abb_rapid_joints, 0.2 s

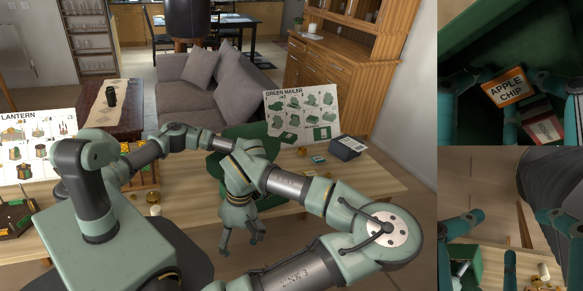R joints 119 33 -88 135 -93 103 118, 298 -115 997, 0 0 -100, -66 75 0, 73, tips 0 -45 146, 38 22 146, -39 22 147. L joints 91 15 -97 75 -119 101 98, 571 62 821, 0 0 -100, 34 94 0, 50, tips 0 32 146, 29 -17 146, -29 -17 146. Torso joints 261. Base. Camera -61 -410 1605, 58 59 -56, 72 -70 1
T_ROB_R: MoveAbsJ [119.2,33.3,-88.3,135.4,-92.5,102.9,117.8], vmax, fine, tool0;
T_ROB_R: g_MoveTo 72.9;
T_ROB_R: Set_thumb [0.0,-44.6,146.1];
T_ROB_R: Set_index [38.2,22.1,146.4];
T_ROB_R: Set_middle [-38.7,22.3,146.6];
T_ROB_L: MoveAbsJ [90.9,15.4,-96.9,75.1,-118.8,100.9,98.3], vmax, fine, tool0;
T_ROB_L: g_MoveTo 49.9;
T_ROB_L: Set_thumb [0.0,31.7,145.7];
T_ROB_L: Set_index [29.0,-16.9,146.2];
T_ROB_L: Set_middle [-28.9,-17.0,146.2];
Set_torso [261.2];
Set_base [0.0,0.0,0.0];

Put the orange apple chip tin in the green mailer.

T_ROB_R: g_MoveTo 73.4;
T_ROB_R: Set_thumb [0.0,-44.3,146.1];
T_ROB_R: Set_index [37.8,21.7,146.5];
T_ROB_R: Set_middle [-39.1,22.4,146.7];
T_ROB_L: g_MoveTo 54.6;
T_ROB_L: Set_thumb [0.0,34.5,145.8];
T_ROB_L: Set_index [31.3,-18.4,146.2];
T_ROB_L: Set_middle [-31.7,-18.6,146.2];
Set_base [-0.1,0.1,0.0];
